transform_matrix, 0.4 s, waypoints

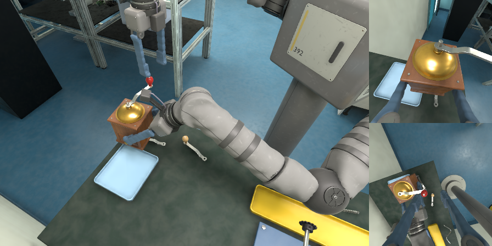R 556 -177 292, 0 -1 -100, -89 -45 0, 56. L 652 -117 128, 51 -58 -64, -75 -66 0, 95. Camera 711 322 644, -29 -57 -77, -89 46 -1
right matrix: 0.453 -0.891 0.005 0.556 -0.891 -0.453 -0.006 -0.177 0.007 -0.001 -1.000 0.292; gripper: 0.056
left matrix: 0.420 -0.753 0.507 0.652 -0.484 -0.658 -0.576 -0.117 0.768 -0.004 -0.641 0.128; gripper: 0.095

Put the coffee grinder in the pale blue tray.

right matrix: 0.453 -0.892 0.001 0.469 -0.892 -0.453 -0.007 -0.201 0.006 0.002 -1.000 0.323
left matrix: 0.453 -0.705 0.545 0.700 -0.451 -0.709 -0.542 -0.072 0.769 0.000 -0.639 0.111; gripper: 0.085
